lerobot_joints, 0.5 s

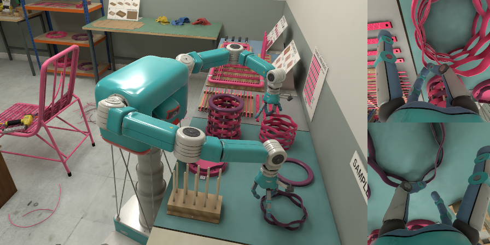R joints 88 21 -83 41 -84 81 12, 605 -118 72, 0 1 -100, -90 -43 0, 19, tips 0 -16 123, 96 0 108, 0 16 123, -96 0 108. L joints 69 76 -67 92 -87 84 -4, 484 416 120, 0 -1 -100, 83 -56 0, 0, tips 0 3 122, 85 0 117, 0 -6 122, -82 0 120. Torso joints 415. Base. Camera 680 -919 880, -39 74 -54, 88 47 2
{"right_j1.pos": 87.8, "right_j2.pos": 20.6, "right_j3.pos": -83.1, "right_j4.pos": 41.4, "right_j5.pos": -83.5, "right_j6.pos": 80.5, "right_j7.pos": 11.9, "right_grip.pos": 15, "right_thumb_x.pos": 0.0, "right_thumb_y.pos": -16.0, "right_thumb_z.pos": 123.5, "right_index_x.pos": 96.1, "right_index_y.pos": 0.0, "right_index_z.pos": 108.4, "right_middle_x.pos": 0.0, "right_middle_y.pos": 16.0, "right_middle_z.pos": 122.8, "right_ring_x.pos": -96.1, "right_ring_y.pos": 0.0, "right_ring_z.pos": 108.4, "left_j1.pos": 68.8, "left_j2.pos": 76.4, "left_j3.pos": -66.9, "left_j4.pos": 92.3, "left_j5.pos": -86.6, "left_j6.pos": 84.3, "left_j7.pos": -3.6, "left_grip.pos": 0, "left_thumb_x.pos": 0.0, "left_thumb_y.pos": 2.8, "left_thumb_z.pos": 122.3, "left_index_x.pos": 85.3, "left_index_y.pos": 0.0, "left_index_z.pos": 117.1, "left_middle_x.pos": 0.0, "left_middle_y.pos": -6.1, "left_middle_z.pos": 122.5, "left_ring_x.pos": -81.7, "left_ring_y.pos": 0.0, "left_ring_z.pos": 119.6, "t1.pos": 415.3, "forward.pos": 0.0, "left.pos": 0.0, "turn_left.pos": 0.0}

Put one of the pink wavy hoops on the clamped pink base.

{"right_j1.pos": 87.8, "right_j2.pos": 20.7, "right_j3.pos": -83.1, "right_j4.pos": 41.5, "right_j5.pos": -83.5, "right_j6.pos": 80.5, "right_j7.pos": 12.0, "right_grip.pos": 15, "right_thumb_x.pos": 0.0, "right_thumb_y.pos": -16.0, "right_thumb_z.pos": 123.5, "right_index_x.pos": 96.1, "right_index_y.pos": 0.0, "right_index_z.pos": 108.3, "right_middle_x.pos": 0.0, "right_middle_y.pos": 16.1, "right_middle_z.pos": 122.7, "right_ring_x.pos": -96.1, "right_ring_y.pos": 0.0, "right_ring_z.pos": 108.3, "left_j1.pos": 75.3, "left_j2.pos": 66.2, "left_j3.pos": -66.4, "left_j4.pos": 93.9, "left_j5.pos": -87.4, "left_j6.pos": 89.6, "left_j7.pos": 0.3, "left_grip.pos": 0, "left_thumb_x.pos": 0.0, "left_thumb_y.pos": -23.6, "left_thumb_z.pos": 98.9, "left_index_x.pos": 84.2, "left_index_y.pos": 0.0, "left_index_z.pos": 117.0, "left_middle_x.pos": 0.0, "left_middle_y.pos": 29.5, "left_middle_z.pos": 85.9, "left_ring_x.pos": -84.6, "left_ring_y.pos": 0.0, "left_ring_z.pos": 117.1, "t1.pos": 415.3, "forward.pos": 0.0, "left.pos": 0.0, "turn_left.pos": 0.0}
